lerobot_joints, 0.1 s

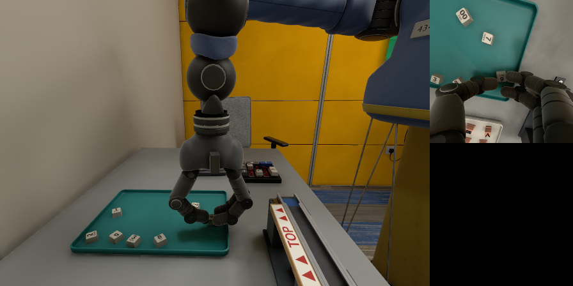R joints 97 16 -114 93 -68 5 -1, 777 5 29, 1 0 -100, -98 21 -1, 7, tips 0 -17 158, 15 16 161, -15 9 158. Torso joints 694. Base. Camera 881 320 286, -32 -90 -29, -94 34 -1
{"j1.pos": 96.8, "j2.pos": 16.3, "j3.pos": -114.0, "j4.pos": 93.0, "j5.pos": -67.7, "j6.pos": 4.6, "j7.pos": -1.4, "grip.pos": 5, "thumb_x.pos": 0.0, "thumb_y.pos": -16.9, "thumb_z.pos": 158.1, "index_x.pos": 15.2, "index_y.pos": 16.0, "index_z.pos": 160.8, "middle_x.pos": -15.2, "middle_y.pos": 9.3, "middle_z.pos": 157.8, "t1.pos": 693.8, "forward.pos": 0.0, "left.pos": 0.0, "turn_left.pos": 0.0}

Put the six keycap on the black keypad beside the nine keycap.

{"j1.pos": 97.8, "j2.pos": 19.7, "j3.pos": -111.9, "j4.pos": 98.1, "j5.pos": -70.0, "j6.pos": 4.1, "j7.pos": 10.7, "grip.pos": 0, "thumb_x.pos": 0.0, "thumb_y.pos": -13.1, "thumb_z.pos": 156.0, "index_x.pos": 15.2, "index_y.pos": 10.4, "index_z.pos": 158.0, "middle_x.pos": -15.2, "middle_y.pos": 9.9, "middle_z.pos": 157.9, "t1.pos": 694.0, "forward.pos": 0.0, "left.pos": 0.0, "turn_left.pos": 0.0}
